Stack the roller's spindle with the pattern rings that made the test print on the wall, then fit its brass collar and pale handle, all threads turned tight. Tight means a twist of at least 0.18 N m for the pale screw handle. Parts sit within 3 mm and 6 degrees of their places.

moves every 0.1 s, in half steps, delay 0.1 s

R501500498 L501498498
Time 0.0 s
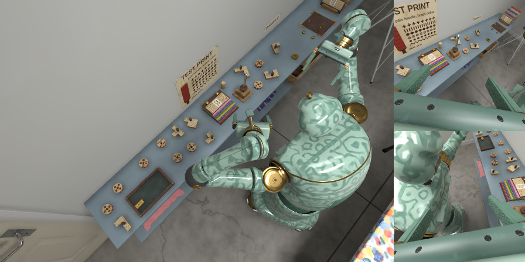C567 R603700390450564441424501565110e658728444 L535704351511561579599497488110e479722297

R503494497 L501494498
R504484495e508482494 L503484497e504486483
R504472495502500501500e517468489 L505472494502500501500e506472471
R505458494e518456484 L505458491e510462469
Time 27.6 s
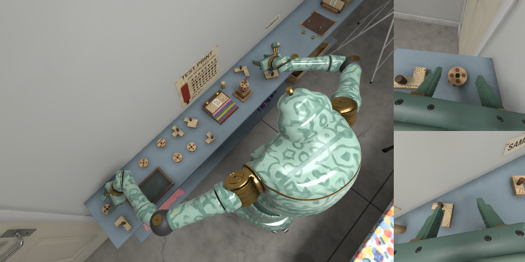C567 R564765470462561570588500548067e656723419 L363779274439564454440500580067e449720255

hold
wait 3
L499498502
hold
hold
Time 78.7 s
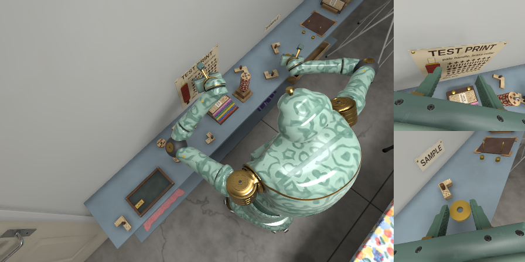C567 R600768475505556583600500494041e667721413 L486714409472563573593499536067e459721328

R418452445500480500500
R418452445500480500500e466506521
R418450445500480500500e461504525
R418450445500478500500
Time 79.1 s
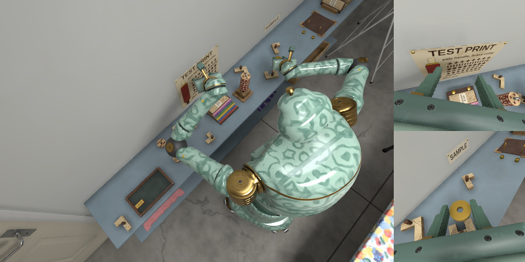C567 R585759465494556583600500507041e660723417 L486714409472563573593499536067e459721328

R418450445500478500500
R420450446502480501500
R420452446502482501500
R418454445500482500500
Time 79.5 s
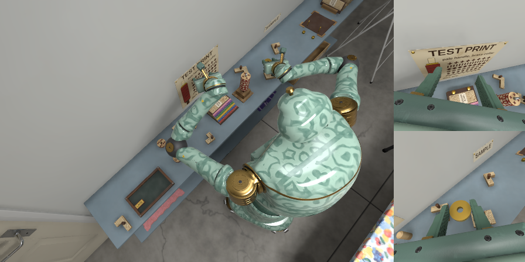C567 R567748452481555581597500522041e647725423 L486714409472563573593499536067e459721328

R420456443500482500500
R420458443500484500500
R421466444500486500500
R429478448500490500500
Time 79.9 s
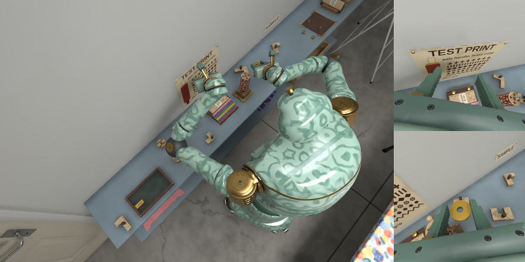C567 R550739440471555578594500535041e627726427 L486714409472563573593499536067e459721328

R451500465500494500500
R479516482
R495514493500498503500
hold
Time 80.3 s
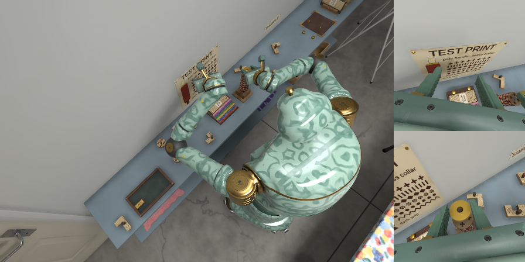C567 R541739434468555577592500538041e619727427 L486714409472563573593499536067e459721328

R501500498500500500500
hold
R500498500
R500500500
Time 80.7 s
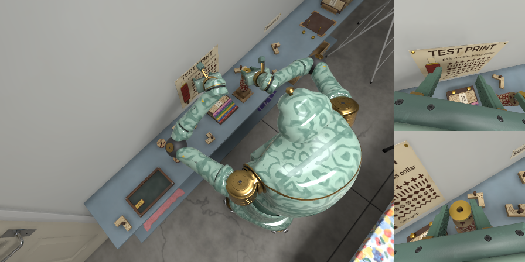C567 R541740434468555577592500538041e619727427 L486714409472563573593499536067e459721328

R500510500
R498520499
R500524500
R501526498
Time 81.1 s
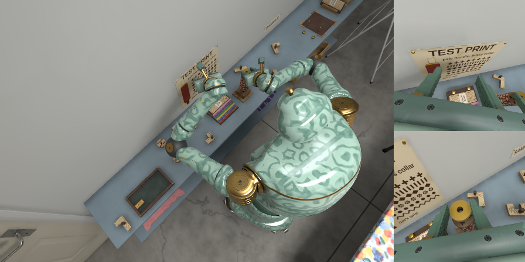C567 R540744434468555577592500538041e620729426 L486714409472563573593499536067e459721328

R501524498
R501518498
R501508498
hold
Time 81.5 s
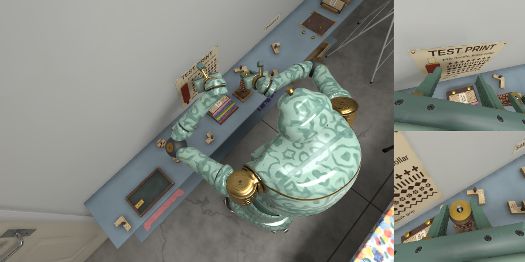C567 R541747434468555577592500538041e621731426 L486714409472563573593499536067e459721328

hold
hold
R500502500500500500518
hold
hold
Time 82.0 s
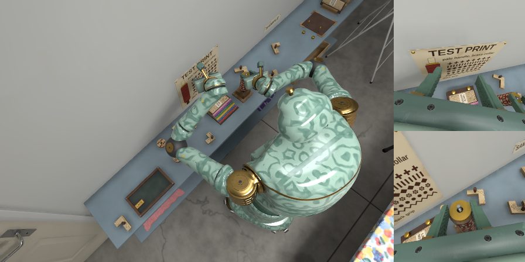C567 R541748434468555577592500538057e621732426 L486714409472563573593499536067e459721328

hold
hold
hold
R507490482 L509512508500502500476
R514482468 L516530518500504500500
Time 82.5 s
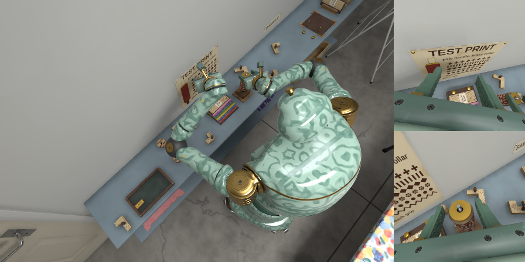C567 R542746431468555577592500538059e621732426 L487716410473563573594499535044e459721328

R516468477498498499500 L525550529497508500500
R514458502 L536568538497512500500
R501466545496498499500 L541578545497514500500
R490478583496496499500 L544580547496516499500
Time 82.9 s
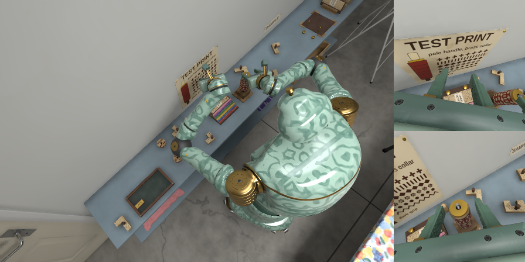C567 R543740436467557575592500540059e622728427 L495731419480565573596500527043e465730331

R499482601496494499500 L545582549496520499500
R517480601496492499500 L544582547496520499500
R547478587496492499500 L542582546496520499500e535538511
R572478573497492497500 L542582546496520499500
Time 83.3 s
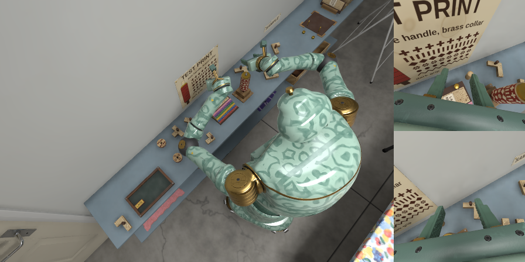C567 R547736454465560572590500544059e635724426 L503747429489568573599500514043e472738334

R577478567497494497500 L542584546496518499500
R571480562497496500500 L538582545496516499500
R551486548497496500500 L531580544498514499500
R534490531 L525574539498510499500
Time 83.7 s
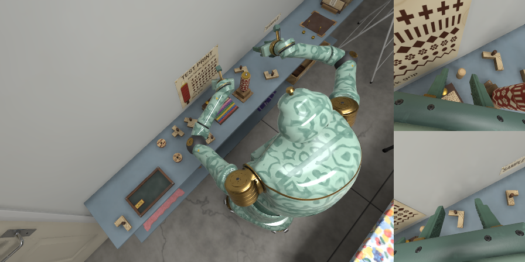C567 R562733469463563568588500548059e651719422 L512768440499570571600500501043e479743338

R517494514 L514558527
L504536517
L499518507
hold
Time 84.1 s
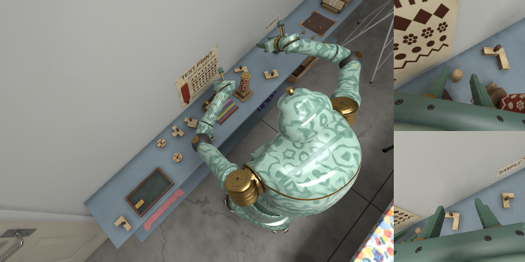C567 R564732470463563568588500548059e653718422 L512775444500571571600500500043e484745339

hold
hold
L499514507
L500530516
L501538517
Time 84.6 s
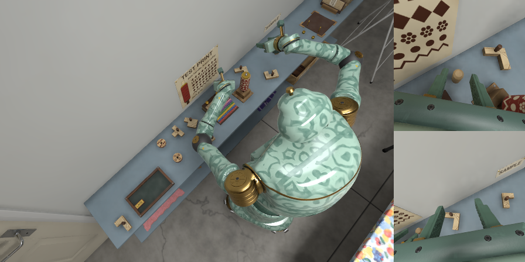C567 R564732470463563569588500548059e653718422 L512777445500571571600500500043e485745340

L500538516
L501534514
L500526513502502501500
L500514506
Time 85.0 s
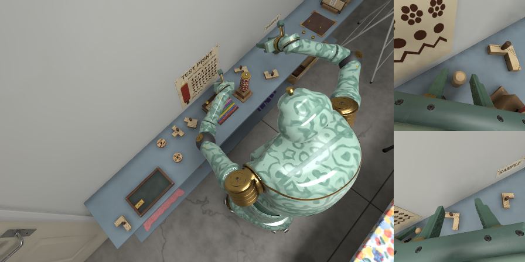C567 R564732470463563568588500548059e653718422 L513786449500570571600500499043e489746342

hold
hold
hold
L500498500500500500474
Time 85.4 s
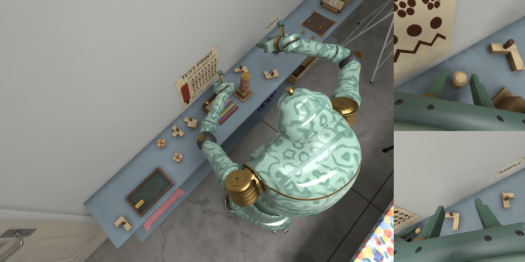C567 R564732470463563568588500548059e653718422 L513787449500570571600500499043e489746342

hold
hold
hold
L501496498
L499482492
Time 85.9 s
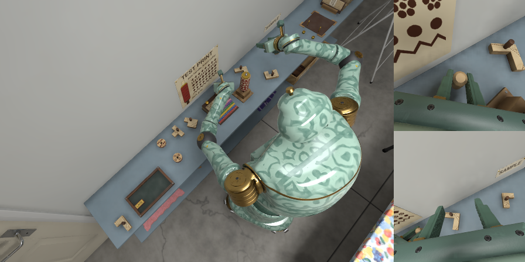C567 R564732470463563568588500548059e653718422 L513787449500570571600500499024e489746342

L500462484500500500504
L504436480
L505414481500502500500
L508402496500504500500
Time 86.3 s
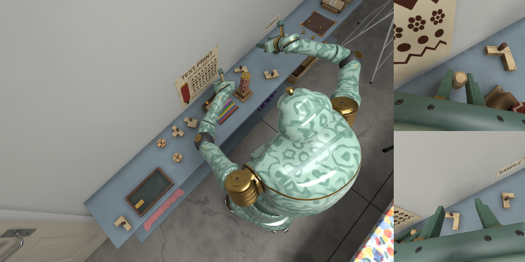C567 R564732470463563568588500548059e653718422 L513776446501570571600500499024e484743341

L514396512500504500500e501456527
L526398516500504500500e514452533
L537402512500506500500e517450533
L554412495500506500500
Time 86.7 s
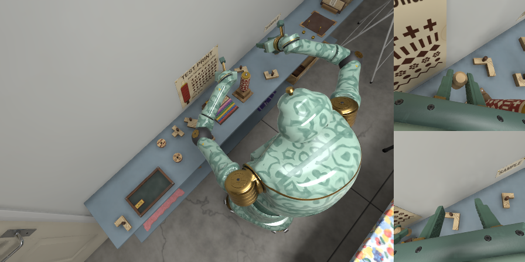C567 R564732470463563569588500548059e653718422 L517754448503570571600500496024e486733347

L568426478500504500500
L572432477500504500500
L568438484500504500500
L552452491
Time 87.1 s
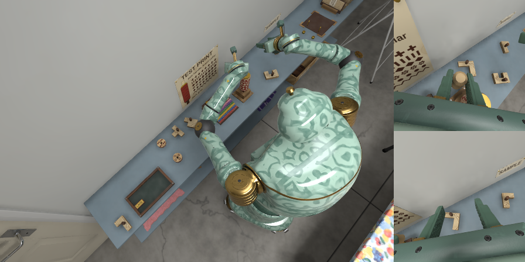C567 R564732470463563568588500548059e653718422 L531738445506570571600500492024e490726352

L534468497
L516482500
hold
hold
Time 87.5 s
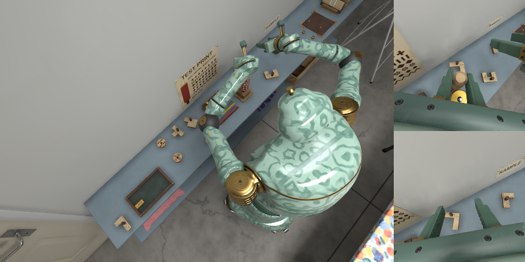C567 R564732470463563568588500548059e653718422 L538732444506570571600500492024e493723354

hold
L507500485
L513500472
L514506465
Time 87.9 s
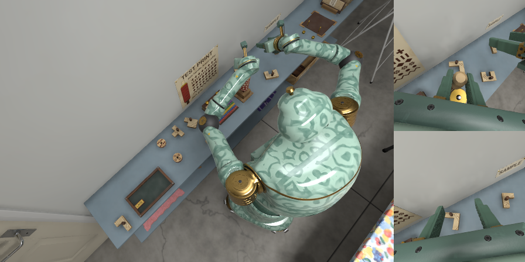C567 R564732470463563568588500548059e653718422 L539732441506570571600500491024e492724353

L514510465
L512514476498502499500
L506514490
L503508497
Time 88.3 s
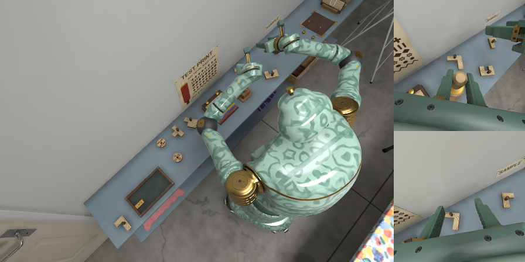C567 R564732470463563568588500548059e653718422 L541735436507570571600499491024e491727352

hold
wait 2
L498502499
L498504499
L501506498
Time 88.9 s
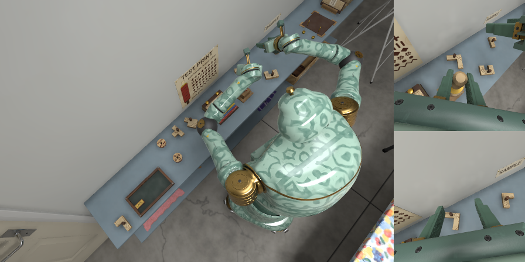C567 R564732470463563568588500548059e653718422 L541736436507570571600499491024e491727351

L501508498
L501510498
L500510500
L500510500
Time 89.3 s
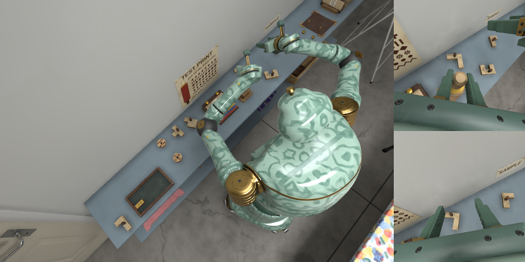C567 R564732470463563568588500548059e653718422 L541738436507570571600499491024e491729351

L500512497
L500508497
L500498500
hold
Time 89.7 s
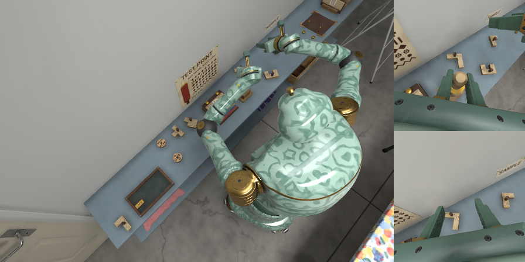C567 R564732470463563569588500548059e653718422 L541739436507570571600499491024e490729351

hold
hold
hold
hold
L500498497502500501522
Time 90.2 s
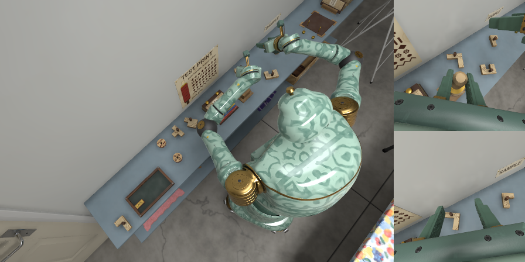C567 R564732470463563568588500548059e653718422 L541739436507570571600499491024e490729351

hold
hold
L500500500
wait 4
R490498484499488486487 L498492480
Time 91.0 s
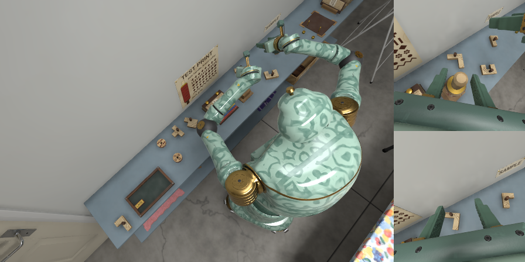C567 R564732470463563568588500548059e653718422 L541739436507570571600500491046e490729351

R479496469498476472500 L495484459500498500500
R471494457496462458500 L489476436502494501500
R470494452495448446500 L483472421502490501500
R470494452493440442500 L461488431504484501500
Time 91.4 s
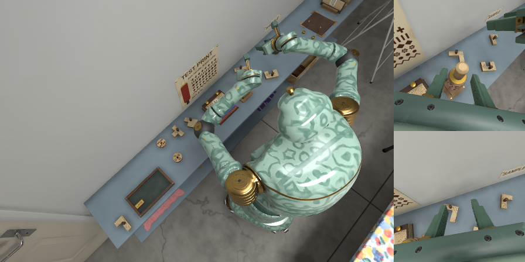C567 R559732463465573559573481566046e645715425 L540735426504569572600500494046e484729348

R472494453492436444500 L436512452507478501500
R473496454490434450500 L417536472507474501500e456538453
R476494457487432453500 L408548483507472501500
R476494457488430456500 L409548484509474502500
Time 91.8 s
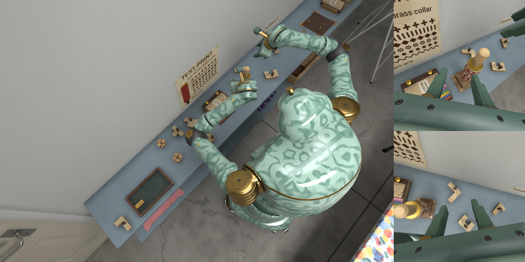C567 R553731453475588539521465591046e633709429 L525739416492565575599500510046e474735338

R475494455485428459500 L419544482507480501500
R475494453482426462500 L438534484504486501500
R475494453480426468500 L461520491503492500500
R473496448479426472500 L483508496
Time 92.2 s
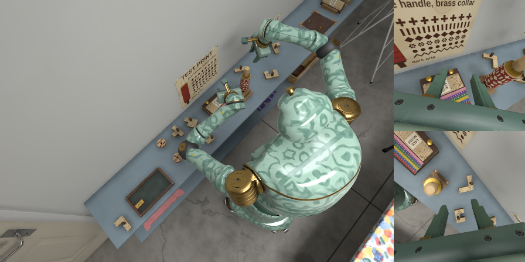C567 R547730443488598518459479589046e620703430 L509748413481562576597500524046e467740328

R470498446478430476500 L494502498
R475504455483450483500
R485510472491474492500
R495508488496490499500
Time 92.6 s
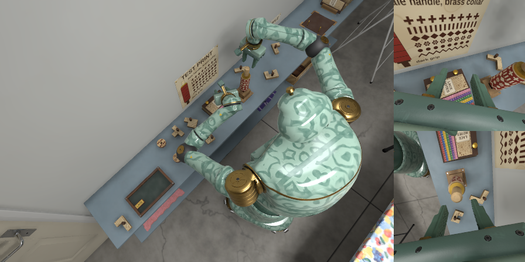C567 R542730433500600501423499564046e610701429 L508749413481562576597500524046e467740327

L503498500
hold
hold
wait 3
R503500500 L503498500
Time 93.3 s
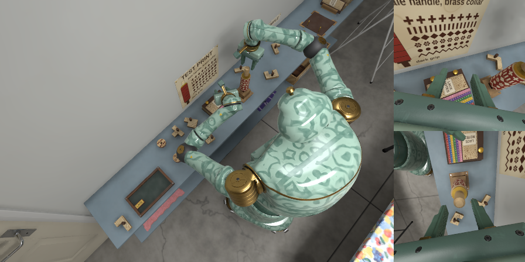C567 R541731433500600500421500562046e610701429 L508749413481562576597500524046e467740327

hold
hold
hold
R500522497
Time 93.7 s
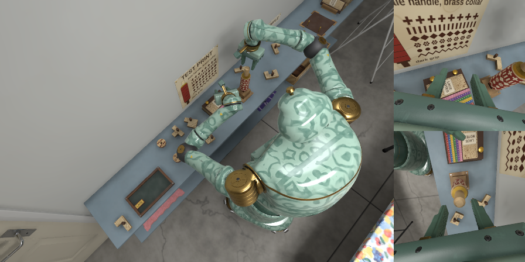C567 R542731433500600500421500562046e610701429 L508749413481562576597500524046e467740328

R500544497
R500550500
R500540500
R501522498
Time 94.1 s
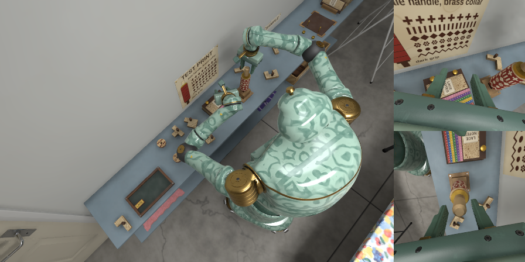C567 R541741432500600500421500562046e611709429 L508749413481562576597500524046e467740328

R501506498
hold
hold
R500498500501500498471
hold
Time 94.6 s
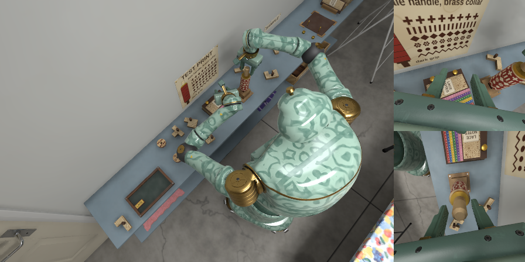C567 R541742433500600500421500562035e610710429 L508749413481562576597500524046e467740328

hold
hold
R501500498500524500500
R500500497500566500500
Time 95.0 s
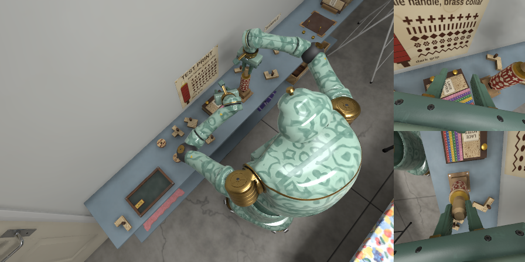C567 R541742432500600501431500572025e611709429 L508749413481562576597500524046e467740328

R500500497500596500504
R500500500499604502500
R500500500499606502500
R500500500500606500500
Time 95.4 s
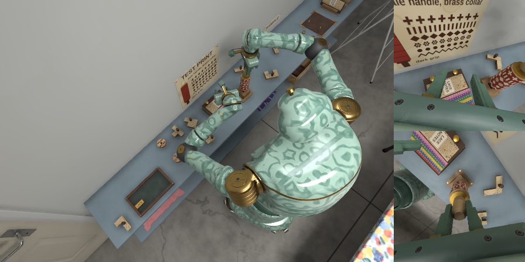C567 R541742432500600500493500600025e613702430 L508749413481562576597500524046e467740328

R500500500500606500500
R500498500500606500500
R501498498500606500500
R501498498500606500500
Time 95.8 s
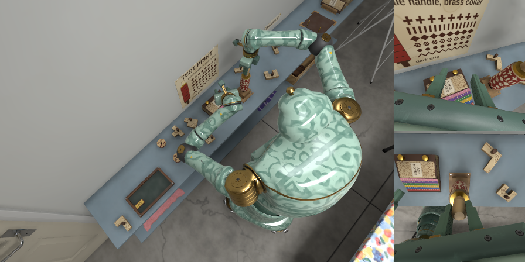C567 R541742433500600500567499574025e614695429 L508749413481562576597500524046e467740328

R498498499500604500500
R498498499500604500500
R500498500499606502500
R501498498499606502500
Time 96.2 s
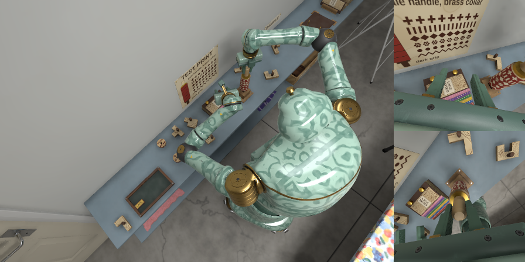C567 R541742433500600501600500503025e614688428 L508749413481562576597500524046e467740328

R500498497499606502500
R498498499498606499500
R498498499498606499500
R498498499499606502500
